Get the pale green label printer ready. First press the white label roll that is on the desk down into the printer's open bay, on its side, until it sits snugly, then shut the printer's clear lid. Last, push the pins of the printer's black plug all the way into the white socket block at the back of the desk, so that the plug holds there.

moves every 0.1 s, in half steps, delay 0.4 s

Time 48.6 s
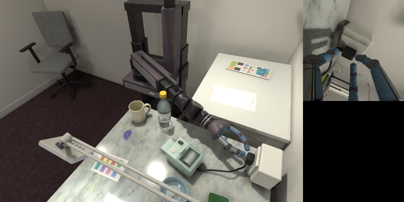C544 R575647329561513422503401486038t500451647i509508650m482510648e525639399

Rm499501499
R500500500t500503500i497497499m504498499
R499504498503500501500t500508500i497497500m509494500
R496506495t500512500m510494500
R494510492503500503500t500512500m505497500
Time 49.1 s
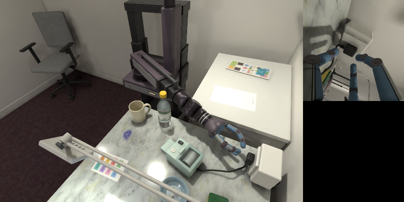C544 R574647330559513421503401486041t500451647i512508647m481511647e525639401

R491510491504500505500t500512500m503498500
R491512491504500505500t500512500
R491514489506500504500t500512500
R491514489506500504500t500512500
R492512488506500504500t500512500
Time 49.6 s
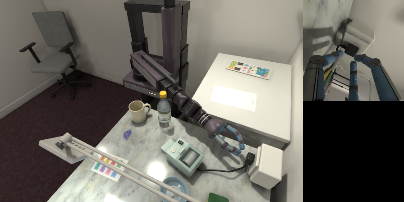C544 R573648329559515421504401484022t500466647i509505647m490506647e524639400

R501508488t500512500
R512504488t500509495i486492491m514492491
R520502487t500502500i500500499m501500500
R523500488t500501501i502502501
R522500486
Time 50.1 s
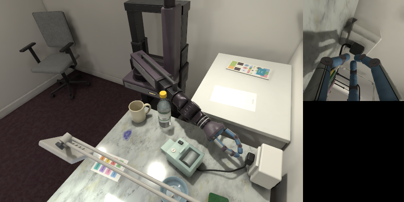C544 R571651327559520422507402480008t500485647i509505647m491505647e523639398

R522498486
R520500487t500501500
R520500487
R523502483i504502503
R525502482i505503503m500501499
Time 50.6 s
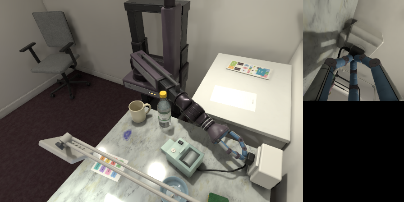C544 R576651325559520422507402480003t500489647i507504645m492505647e527639395

R527502481i506503504
Ri507504504
R526500484i508504505
Rt500502499i502501501m504498498
Rt500507497i496497498m510494495
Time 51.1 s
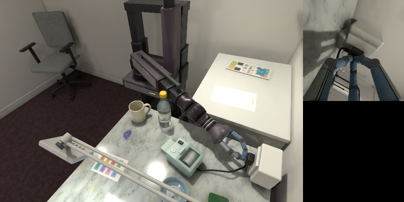C544 R576651324558520421507402480002t500490646i505503644m491505647e528639394

Rt500509496i493495496m512493493
R516500491t500505497i497498498m508496495
R504498498t500499500i504502501m500501499
R486498508t500494502i509505503m495504501
R471496519m495504502
R458498523t500495502i509505504m496503501
R457498522
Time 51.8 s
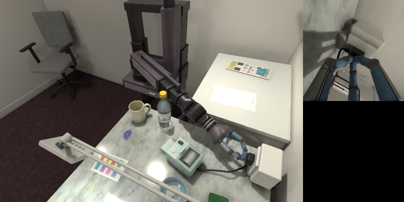C544 R576652324558521421508402480000t500491645i504502643m492503645e528639394

R468500512t500499500i502501501
hold
hold
Ri499500500
hold
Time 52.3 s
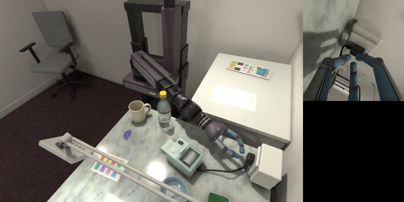C544 R571651328559520422507402480015t500484647i514508647m487507646e522639399

hold
hold
R506498504
R509498505500500500500
hold
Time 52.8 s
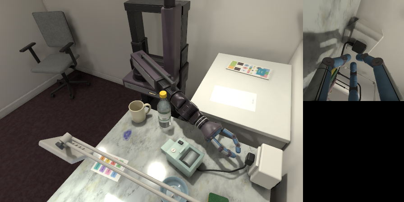C544 R569651328558520421507402480015t500484647i513508647m487507646e521639399

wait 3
R500494500e500494500
R500482500e500480500
R500462500e500464500
R500444500e500450500
R500430500e499444503
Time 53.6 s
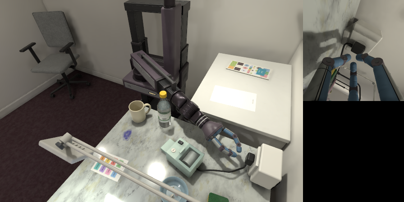C544 R570651329558520421507402480015t500484647i513508647m487507646e522639399

R500428500e499442503
R500432500e499442503
R500438500e500444500
R500442500e500444500
R500450500e500444500
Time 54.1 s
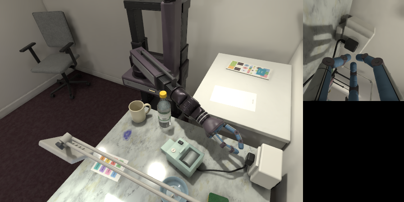C544 R570642328559519421506402481015t500484647i513508647m487507646e522629399

R500466500e500460500
hold
hold
hold
R495500509t500497500i503501500m497502500
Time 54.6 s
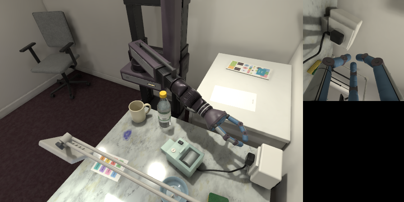C544 R570630328558520421506402480015t500484647i513508647m487507646e522617399

R489500520t500491500i508504500m492505500
R483500532t500486500i513507500m488507500
R480498538t500484500i515509500m485509500
R479500540t500483500i516509500m484509500
R478500543t500483500i516509500m484510500
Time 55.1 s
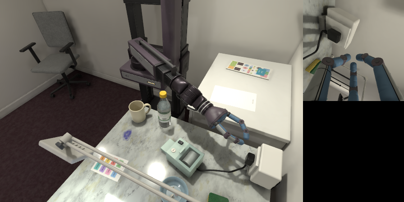C544 R569629330558520421507402480021t500481647i516509647m484509646e522617400

R480500539t500482500i517510500m484510500
R482500534t500482500i517510500m483510500
R487500525t500482500i517510500m483509500
R489500518t500482500i516509500m484509500
Rt500483500i516509500m484509500
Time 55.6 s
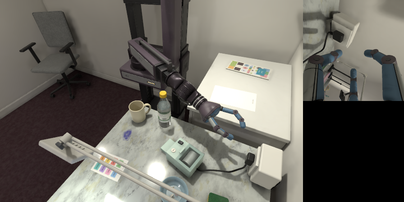C544 R565629338558520421507402480074t500454647i538522647m462522647e517616409

Rt500482499i516509499m484509499
Rt500489500i512507499m488507500
Rt500493499
Rt500497500
hold
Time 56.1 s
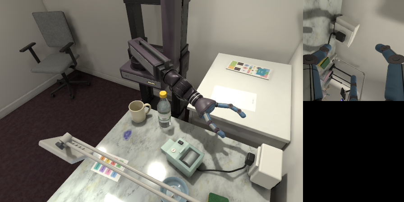C544 R563629342558520421507402480132t500425647i564537647m436537647e515616412

hold
R498500501
R496500500
hold
hold
hold
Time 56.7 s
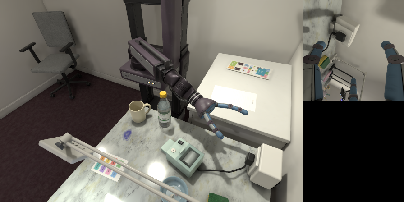C544 R563629342558520421507402480142t500418647i571541646m429541647e515616412

hold
hold
hold
hold
hold
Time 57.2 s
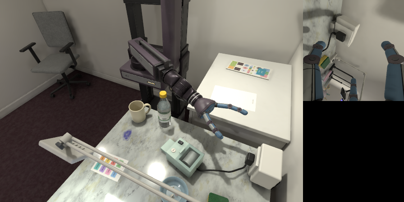C544 R562629342558520421507402480142t500418647i571541646m429541647e515616412

hold
hold
hold
hold
hold
